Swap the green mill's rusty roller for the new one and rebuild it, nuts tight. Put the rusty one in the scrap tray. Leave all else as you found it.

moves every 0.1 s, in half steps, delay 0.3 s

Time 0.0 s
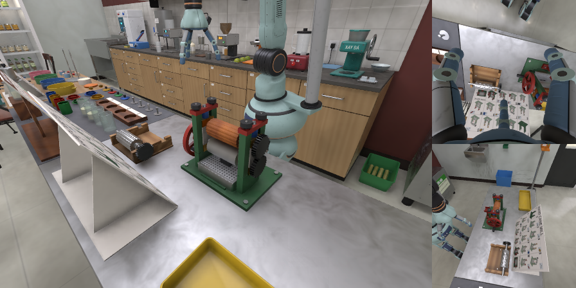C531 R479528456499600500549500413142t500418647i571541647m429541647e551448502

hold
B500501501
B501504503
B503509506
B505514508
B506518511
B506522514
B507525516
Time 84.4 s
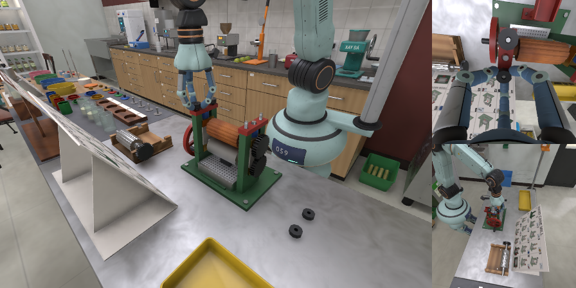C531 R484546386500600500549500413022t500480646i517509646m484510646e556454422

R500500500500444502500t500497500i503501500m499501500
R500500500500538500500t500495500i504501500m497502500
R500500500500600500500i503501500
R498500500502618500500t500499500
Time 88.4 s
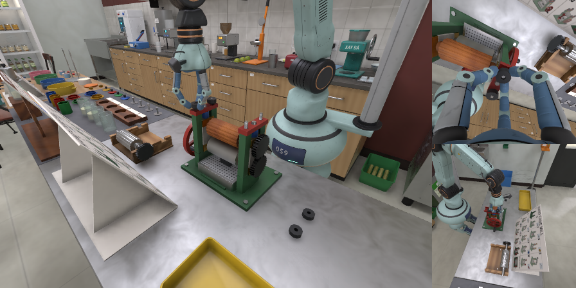C531 R483546386500600500425500566022t500480647i515509646m484511647e556454423

R502500502498382500500
R500500502498380500500
R500500502500380500500
R500500502500382500500
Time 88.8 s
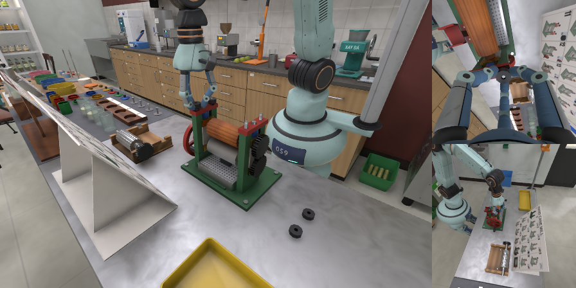C531 R484546386500600500401500483022t500480647i516509646m484511647e556454423

R500500502500382500500
R500500502500382500500
R500500502500380500500
R500500502498382500500
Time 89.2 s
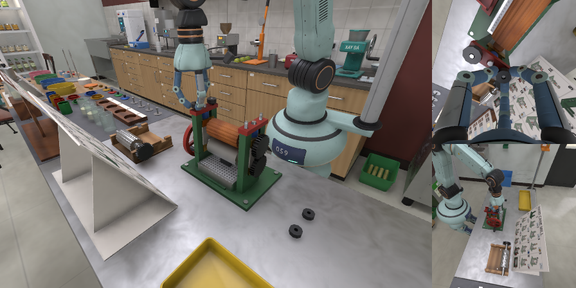C531 R484546386500600500452500412022t500480647i516509646m484511647e556454423

R498498502498382500500
R498500502500380500500
R498500502500382500500i488490493m513490493
R498500502500382500500t500505498i494495497m506495497
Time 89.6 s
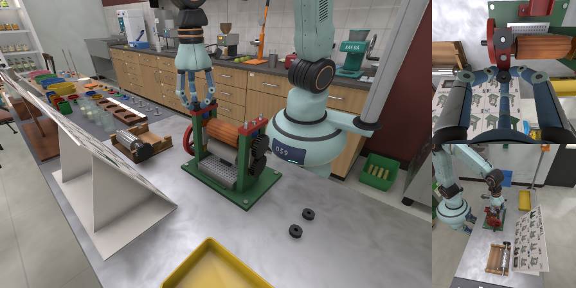C531 R484546386500600499539499408022t500481647i516510646m484511647e556454423

R498500502498380500500t500499500i501500500m500500501
R498500502500442500500t500497500i502501500m498501500
R498500500500540500500t500496500i504502500m497502500
R500500500502600500500t500495500i506502500m495502499
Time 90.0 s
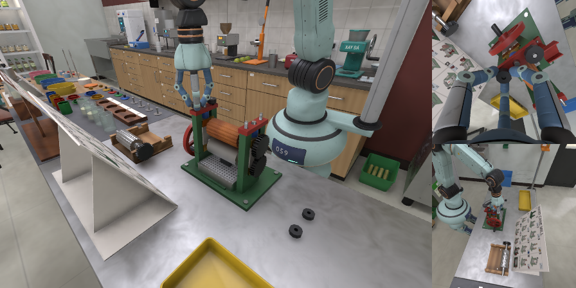C531 R484546386500600500596500473023t500480647i516510647m483511647e556454423

R500500500502618500500m495501499
R500500500502618500500i503501500m497500499
R500500500500618500500m499499500
R500500500500620500500
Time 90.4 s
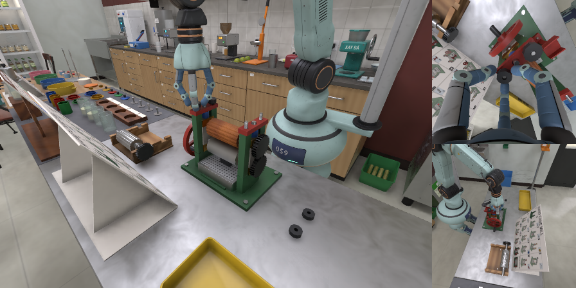C531 R484546386500600500582500443033t500475647i520512647m479514647e556454423

R500500500502620500500m501499500
R500500500502620500500
R500500500500616500500
R500500500500618500500
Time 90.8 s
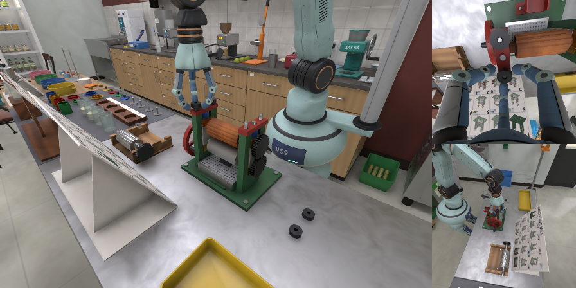C531 R484546386500600500507500400036t500474647i522513647m477513647e556454423

R500500500502618500500
R500500500502618500500
R500500500500618500500
R500500500500618500500
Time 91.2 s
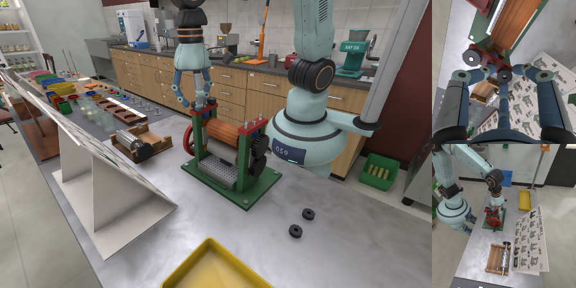C531 R484546386500600500426500433035t500474647i522513647m478513647e556454423

R500500500500618500500
R500500500500620500500
R500500500502620500500
R500500500502620500500
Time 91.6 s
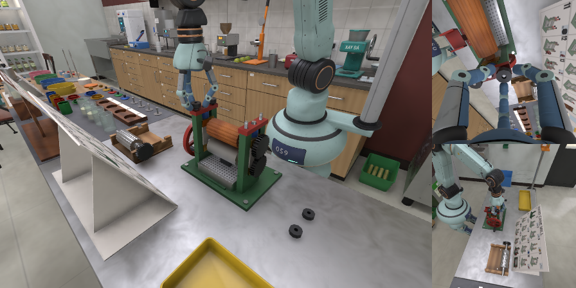C531 R484546386500600500401500515035t500474647i522513647m478513647e556454423

R500500500500620500500
R500500500500618500500
R500500500502618500500t500502500i499499500m501499500
R500500500502618500500t500506500i496497500m505497500
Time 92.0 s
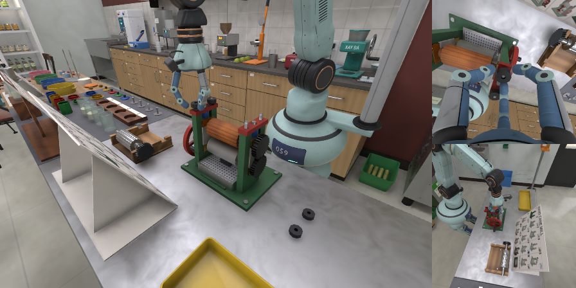C531 R484546386500600500451500587035t500474647i522513647m478513647e556454423

R500500500502620500500
R500500500500590500500t500506500i495498500m505497500
R500500500500540500500t500500499i495498500m505497500
Ri495498500m501500500
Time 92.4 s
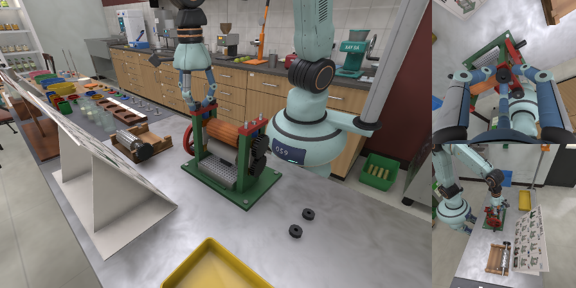C531 R484546386500600500537500593030t500478647i520511647m480511647e556454423

Rt500505498i496498498m505497497
Rt500510497i491495495m510494494
R500500500500468500500t500512496i488494493m514492493
R500500500500420500500t500508497i490495495m511493495
R502500500500390500500t500508497
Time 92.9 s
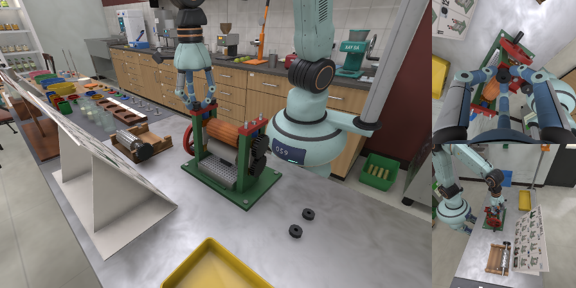C531 R484546386500600500562500578025t500479646i517510647m482511647e556454423

R502498500498380500500i491494495m512493494
R502500500498382500500t500510496i489494494m513493493
R502500502498382500500t500511496i488493494m514492493
R502498502500380500500t500512495i487493493m515492493
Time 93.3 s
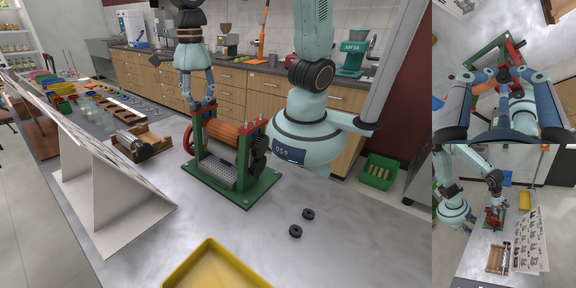C531 R483546386500600500516500599023t500481646i516510646m483510647e556454422

R500498502500382500500
R500498502500382500500m514492493
R500498502498380500500
R500498502498382500500
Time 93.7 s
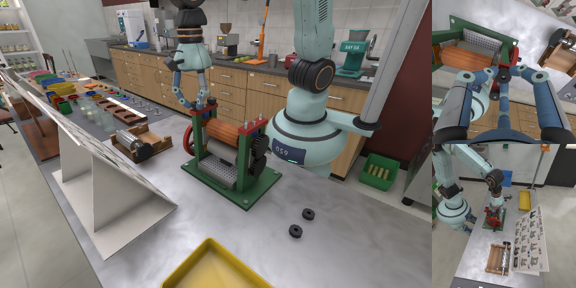C531 R484546386500600500433500574022t500481647i517509646m484510647e556454423

R500498502500380500500
R500498502500380500500
R500498502498382500500
R498498504498380500500
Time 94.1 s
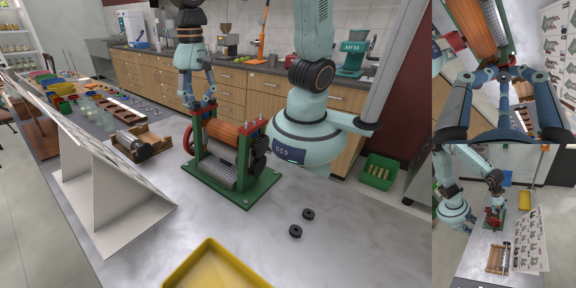C531 R484546386500600499400500495022t500481647i517509646m484510647e556454423

R498498502500380500500
R498498502500382500500i486494493
R498498502498380500500
R498498502498382500500
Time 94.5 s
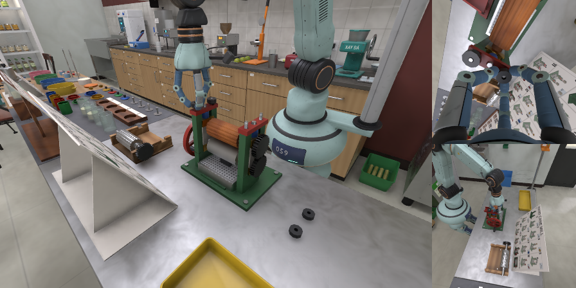C531 R484546386500600500443500418022t500481646i517509646m484511647e556454423

R498498500498380500500
R498498500498382500500
R498498500498382502500
R500498500500380502500
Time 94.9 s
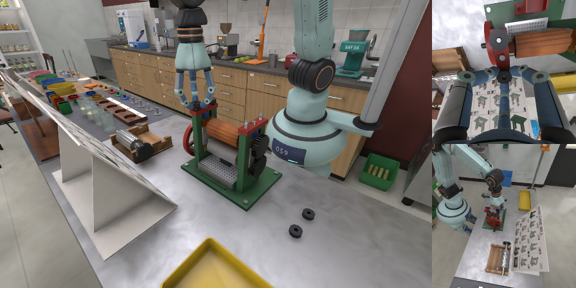C531 R484546386500600500528500404022t500482646i517510646m484511647e556454423

R500500500500380500500
R500492500500414500500
R500482500500460500500
R502476500
